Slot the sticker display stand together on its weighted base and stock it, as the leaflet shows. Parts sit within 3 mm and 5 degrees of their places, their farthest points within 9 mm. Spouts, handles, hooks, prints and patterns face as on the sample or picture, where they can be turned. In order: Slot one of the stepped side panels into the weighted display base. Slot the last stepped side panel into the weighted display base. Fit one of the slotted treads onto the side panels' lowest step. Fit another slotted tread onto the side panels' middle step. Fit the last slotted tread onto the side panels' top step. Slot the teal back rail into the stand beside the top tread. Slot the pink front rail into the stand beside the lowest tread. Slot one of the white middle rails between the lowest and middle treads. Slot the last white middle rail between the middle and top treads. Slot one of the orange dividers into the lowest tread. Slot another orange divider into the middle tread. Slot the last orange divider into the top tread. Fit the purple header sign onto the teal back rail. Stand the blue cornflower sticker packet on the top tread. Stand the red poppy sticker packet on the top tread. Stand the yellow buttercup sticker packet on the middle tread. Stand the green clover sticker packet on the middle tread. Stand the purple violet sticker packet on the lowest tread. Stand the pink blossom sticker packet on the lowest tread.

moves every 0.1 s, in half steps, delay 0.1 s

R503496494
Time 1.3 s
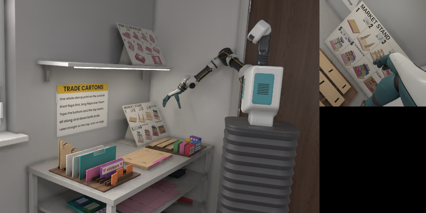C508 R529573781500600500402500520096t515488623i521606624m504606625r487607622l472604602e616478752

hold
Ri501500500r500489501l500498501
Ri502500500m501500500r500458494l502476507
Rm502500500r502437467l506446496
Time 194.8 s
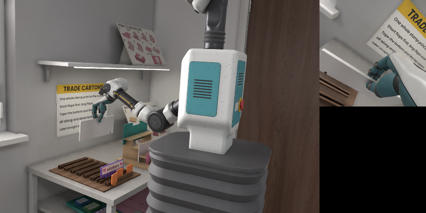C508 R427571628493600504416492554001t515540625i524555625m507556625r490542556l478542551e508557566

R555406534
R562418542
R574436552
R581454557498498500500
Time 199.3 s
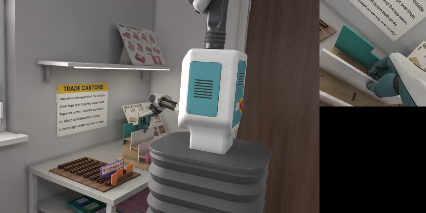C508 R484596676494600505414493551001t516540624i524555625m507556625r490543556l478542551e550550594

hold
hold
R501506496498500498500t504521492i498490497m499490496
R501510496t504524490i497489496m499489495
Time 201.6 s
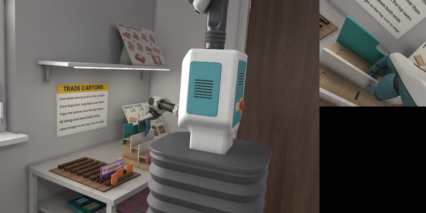C508 R484601676496600503414495551013t516533625i524561625m507562625r490541558l478541553e547550593

Ri500503501m499500501
Ri500501501r500500502l500500502
Rm500499500r500500502
Rt499500500i500499500m500499500r500500502l501500502
Rr500500502
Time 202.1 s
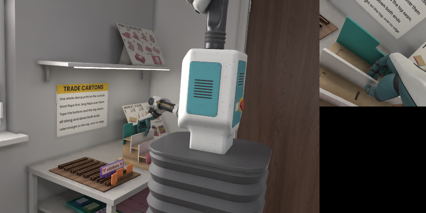C508 R484601676496600504414494551017t516532625i524565626m506563626r490540563l478540558e547550593

Ri500498500m500499500r500500502
R501494496
R501482496i500498500
R503464496i500498500
R503444496
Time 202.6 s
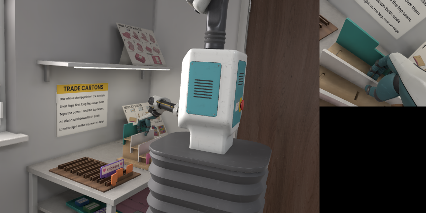C508 R484599676496600503414495551015t515532625i524563626m506562625r490540566l479540559e547550593

R499434492
R495436471498500502500
R488446445496498501500
R482470418493496503500
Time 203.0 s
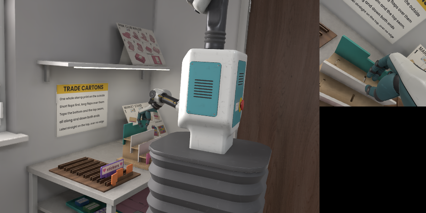C508 R484587672495600503414495551015t515532625i524562626m506562625r490540566l479540559e552549595

R476490398491496503500
R475504392491496504500
R471510389491496504500
R473516391489496504500
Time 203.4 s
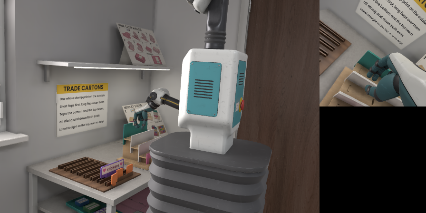C508 R479586652493600498413495549015t515532625i524562626m506562625r490540566l479540559e563552592

R472522393489498502500
R474528396489496502500
R472532395491496503500
R474532398491496504500
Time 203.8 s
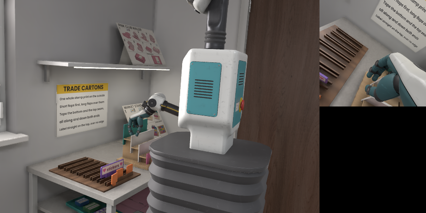C508 R473592630492599490412497547015t515532625i524562626m506562625r490540566l479540559e567560586

R474532398491496504500
R474534396489496502500
R474534396489496502500
R472532397491496503500
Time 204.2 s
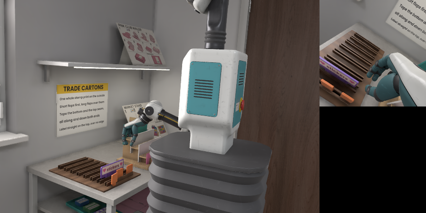C508 R468599608489598484411498545015t515532625i524562626m506562625r490540566l479540559e565571573

R474534396491496503500
R474534396491496503500
R474534398491498503500
R473534402491498503500
